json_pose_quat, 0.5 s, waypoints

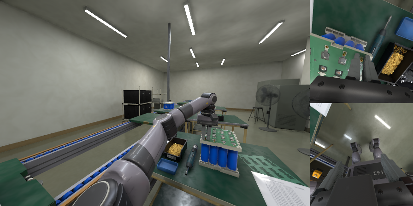R 341 20 359, 0 0 -100, 0 -100 0, 94. L 509 519 164, -1 1 -100, -80 60 2, 12. Camera 86 88 407, 30 95 -11, 95 -30 0
{"right": {"position": [0.341, 0.020, 0.359], "rotation": [0.001, -1.000, 0.000, 0.000], "gripper": 0.094}, "left": {"position": [0.509, 0.519, 0.164], "rotation": [0.002, 0.448, -0.894, -0.007], "gripper": 0.012}}

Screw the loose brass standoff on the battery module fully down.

{"left": {"position": [0.509, 0.519, 0.165], "rotation": [-0.002, 0.843, -0.539, -0.005]}}
